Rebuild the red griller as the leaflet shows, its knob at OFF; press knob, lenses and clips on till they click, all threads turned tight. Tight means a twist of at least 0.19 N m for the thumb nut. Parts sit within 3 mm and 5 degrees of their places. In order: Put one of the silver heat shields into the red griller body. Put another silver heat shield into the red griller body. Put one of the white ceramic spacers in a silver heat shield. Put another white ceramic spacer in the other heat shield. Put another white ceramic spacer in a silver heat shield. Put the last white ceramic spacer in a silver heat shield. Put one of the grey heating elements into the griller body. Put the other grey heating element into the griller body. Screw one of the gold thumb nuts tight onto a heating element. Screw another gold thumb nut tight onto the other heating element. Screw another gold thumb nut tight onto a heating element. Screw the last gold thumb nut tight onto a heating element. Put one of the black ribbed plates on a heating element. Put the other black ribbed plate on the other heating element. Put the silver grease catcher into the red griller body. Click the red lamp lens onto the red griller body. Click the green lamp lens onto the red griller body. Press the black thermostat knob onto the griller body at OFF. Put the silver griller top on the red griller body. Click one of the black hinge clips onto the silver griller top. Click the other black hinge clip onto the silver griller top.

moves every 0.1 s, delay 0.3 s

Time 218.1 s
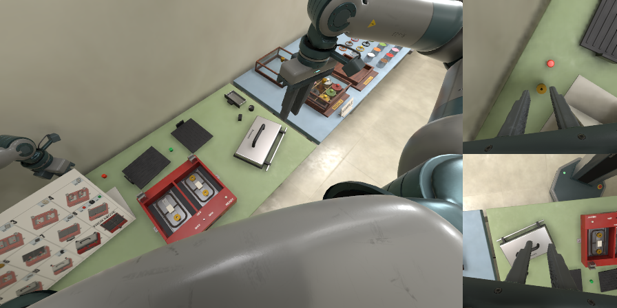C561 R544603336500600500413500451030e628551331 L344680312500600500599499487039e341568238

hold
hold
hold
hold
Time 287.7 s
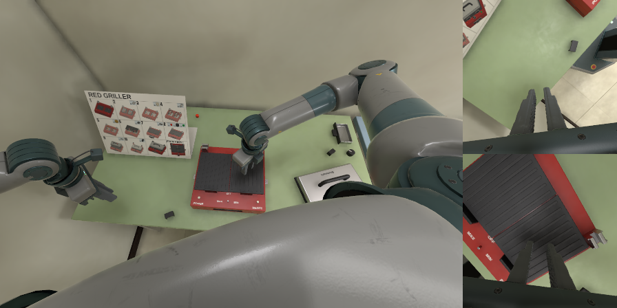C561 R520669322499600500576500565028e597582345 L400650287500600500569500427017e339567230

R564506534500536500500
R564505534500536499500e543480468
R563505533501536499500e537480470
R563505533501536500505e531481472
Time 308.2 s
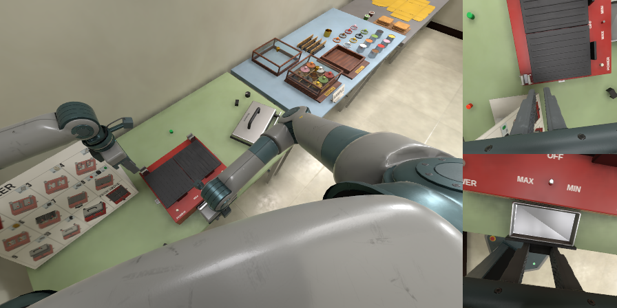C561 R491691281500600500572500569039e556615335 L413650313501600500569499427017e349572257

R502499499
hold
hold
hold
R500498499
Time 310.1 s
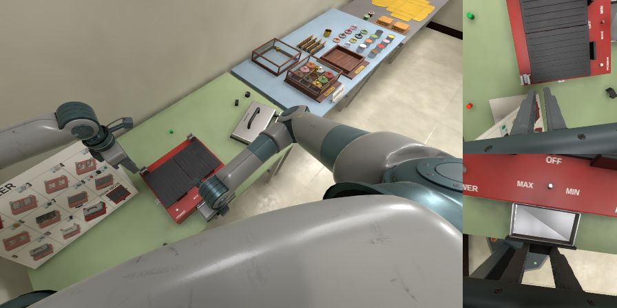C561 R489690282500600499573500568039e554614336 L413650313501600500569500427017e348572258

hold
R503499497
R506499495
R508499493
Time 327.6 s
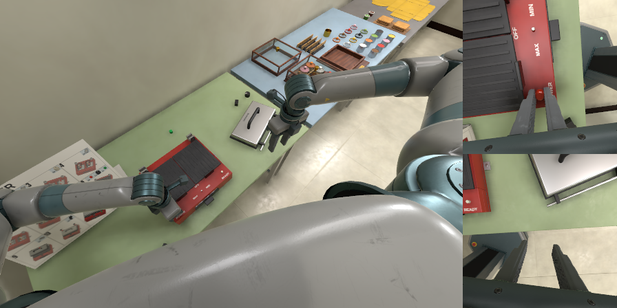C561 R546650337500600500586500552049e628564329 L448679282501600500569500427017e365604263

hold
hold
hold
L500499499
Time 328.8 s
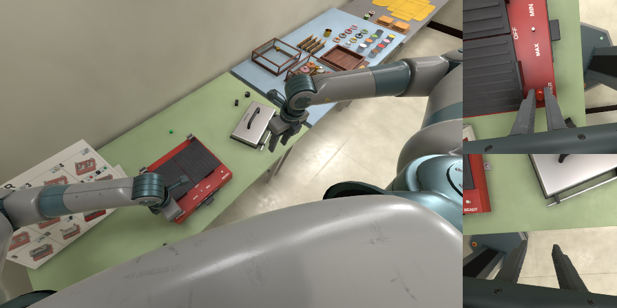C561 R546650337500600500586500552049e629564329 L448680281500600500569500427027e366604263

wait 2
L499488498
L499471498
L500457499500500501500
L500452499
L500462498
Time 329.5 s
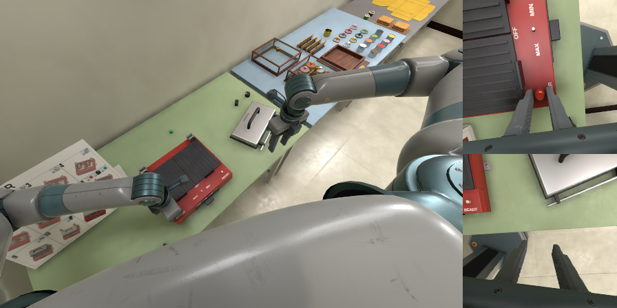C561 R546650337500600500586500552049e628564329 L448679281500600500569500427027e365603263

L499479498
hold
hold
hold
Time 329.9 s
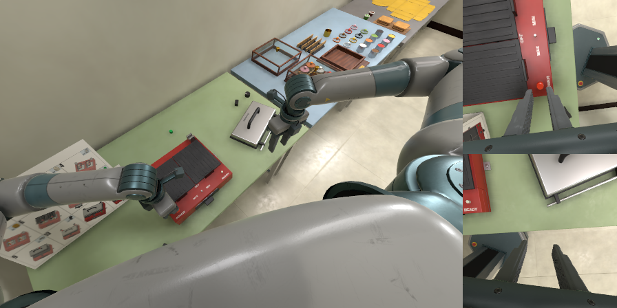C561 R546650337500600500586500552049e628564329 L448663281500600500569500427027e364597268

hold
B500498504
B501493513
B502486526
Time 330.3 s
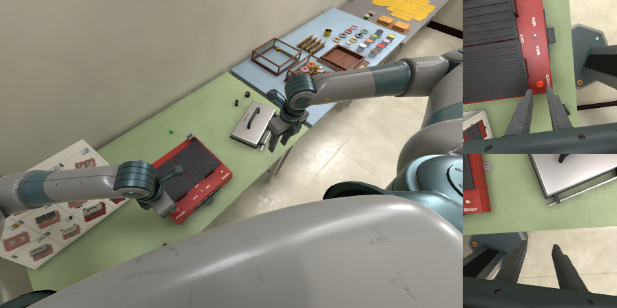C561 R546650337500600500586500552049e629564329 L448662281500600500569500427027e364597268

B503479539
L502499500 B504473550
B505468559
B506464567
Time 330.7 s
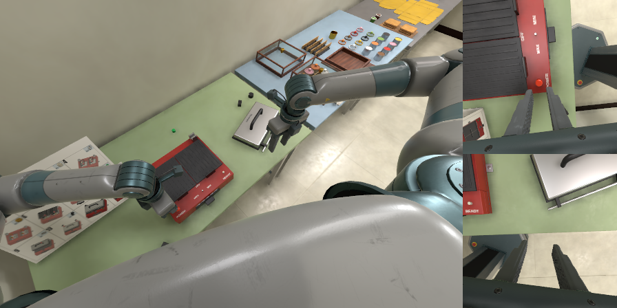C561 R546650337500600500586500552049e629564329 L448662281500600500569500427027e365597269

B506462572
B506461574
B507461574
B507462572
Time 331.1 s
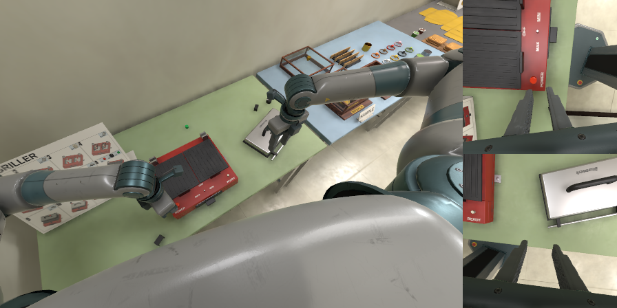C561 R546650337500600500586500552049e628564329 L448661281500600500569500427027e365597269

B506464567
B505468560
B504473550
B503479539
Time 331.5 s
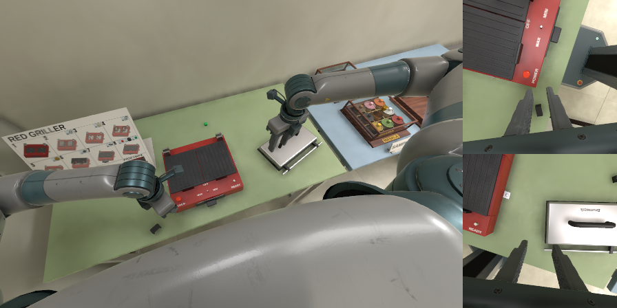C561 R546650337500600500586501552049e628564329 L448661281499600500569500427027e364597269

B502486527
B501493514
hold
hold
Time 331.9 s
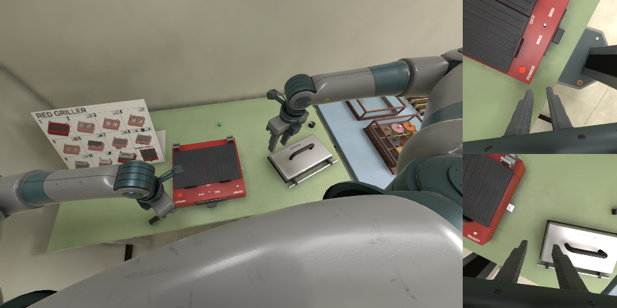C561 R546650336500600499586501552049e628564329 L447661281499600500569500427027e364597268

hold
hold
hold
hold
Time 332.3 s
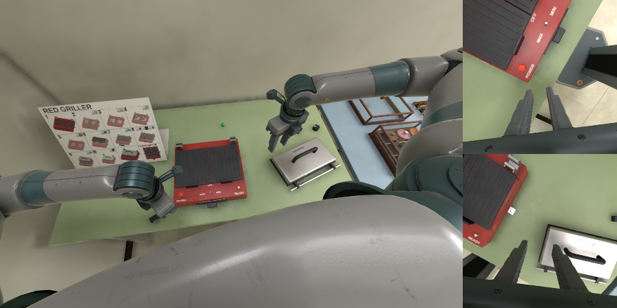C561 R546650336500600500586500552049e628564329 L448661281500600500569500427027e364597268

hold
hold
R494498504500502500500
R488498511500504500497
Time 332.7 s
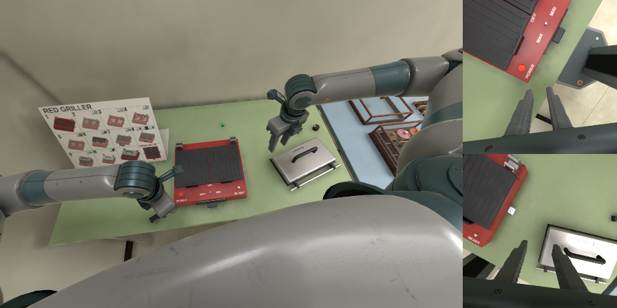C561 R546650337500600500586500552049e628564329 L448661281499600500569500427027e364597268

R478503523500506500500
R469510532500509500500
R463517539501511500500
R461520540501512500496
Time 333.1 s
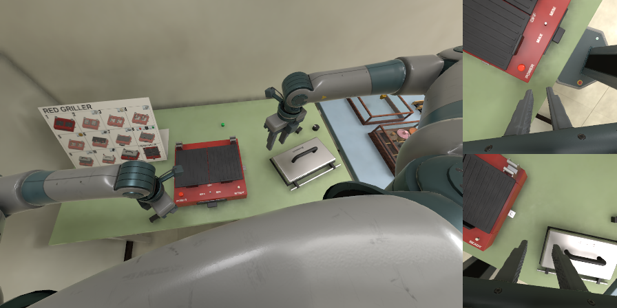C561 R543650340500600499587501549046e627564330 L448661281499600500569500427027e364597269

R461521541501512500500
R461521541501512500500e454513523
R461521541501512500500
R461522541501512500495
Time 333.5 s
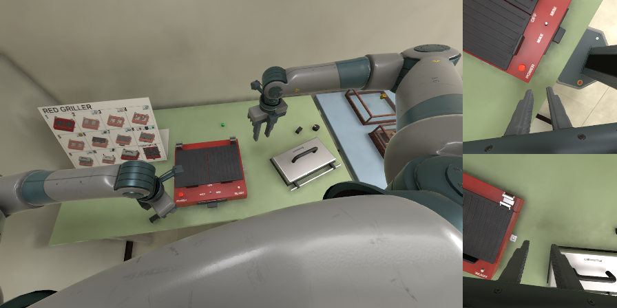C561 R531656353500600499593500537042e614569339 L448662281499600500569500427027e365597268

R461522541501512500500
R462522541502512500500
R461521542502512500500
R462521542502512501496
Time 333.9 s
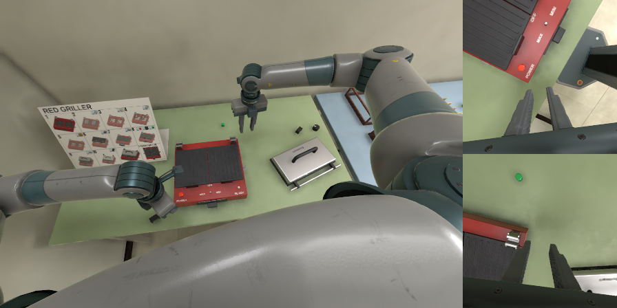C561 R516665369500600499597500522037e598574347 L448661281499600500569500427027e365597268

R462521540501512501500
R465521538502511500500
R468521534502510500500
R474521529502508500500
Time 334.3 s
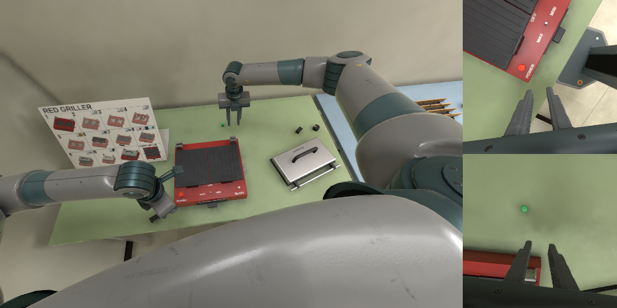C561 R503673384500600499600500507033e579580351 L448661281499600500569500427027e365597268

R483519519502506500500
R491515511
R497508504
hold
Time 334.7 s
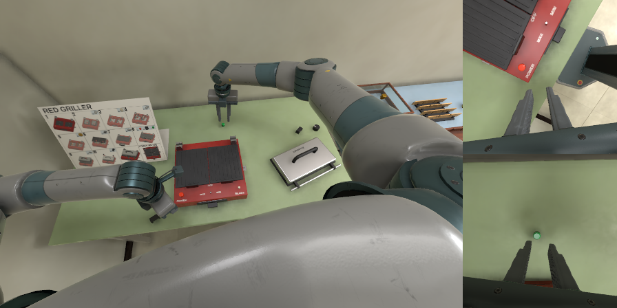C561 R492681396500600499600500495033e560585351 L448661281500600500569500427027e365597268

hold
hold
hold
hold
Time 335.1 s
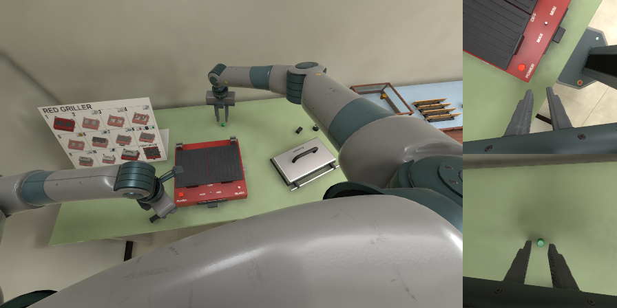C561 R490684398500600500600500494033e555587351 L448661281500600500569500427027e365597268

R501499499
R501499500
hold
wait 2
R501505498
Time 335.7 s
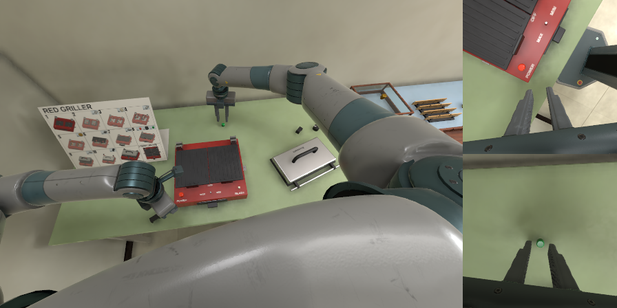C561 R490684398500600501600500494033e555587351 L448661281500600500569500427027e365597268

R502512497499500501500
R502518497
R501519498
R500517498
R501512499
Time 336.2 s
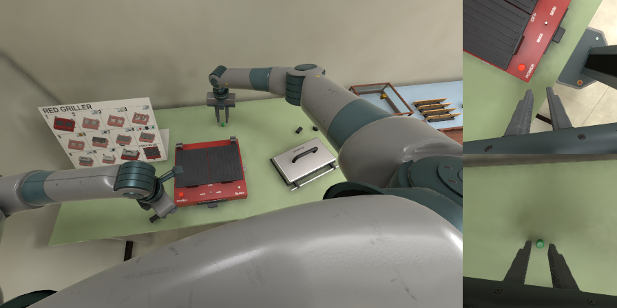C561 R490687398500600500600500494033e554588350 L448661281500600500569500427027e365597268

R501507499
hold
hold
R501499499500501500467
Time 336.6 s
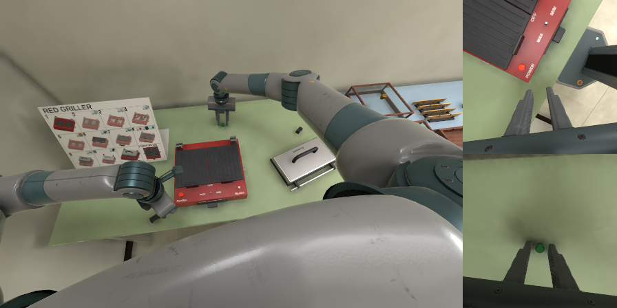C561 R490693398500600499600500494033e552592348 L448661281500600500569500427027e365597268

hold
hold
hold
hold
